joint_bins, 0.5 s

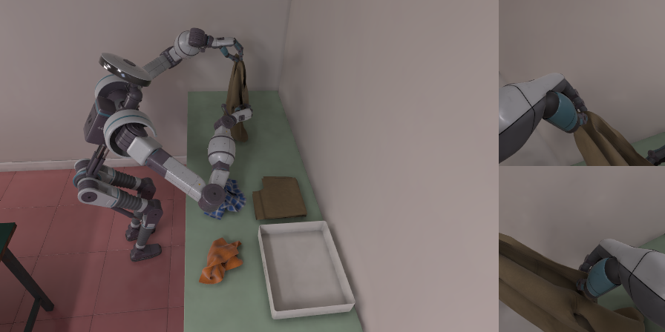R joints 84 49 -54 125 18 -44 135, 761 -21 269, 37 91 -20, 93 -38 0, 0, tips 23 53 151, 31 72 154, 6 68 153. L joints 124 40 -51 117 47 -82 54, 752 60 541, 56 -20 -80, -78 17 -60, 0, tips 23 -52 151, 29 -71 155, 6 -68 153. Torso joints 347. Base. Camera 30 -1538 1371, 34 64 -69, 91 -42 6

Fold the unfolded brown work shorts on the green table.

139 137 124 133 142 123 117 0 128 129 127 128 128 128 128 128 128 127 130 130 127 132 130 125 0 128 128 128 128 128 128 128 128 128 128 128 128 128
